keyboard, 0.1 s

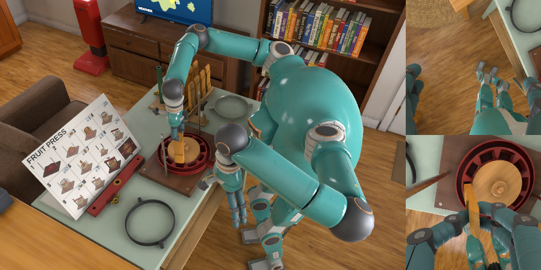R -94 914 894, 2 100 6, 17 -7 98, 6, tips 0 -11 144, 12 11 146, -12 11 146. L 60 761 506, -1 100 1, -47 -1 88, 126, tips 0 75 145, 12 -74 147, -12 -74 147. Base. Camera 1129, 0 71 70, 100 0 0

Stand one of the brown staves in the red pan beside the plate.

R> f5 x6
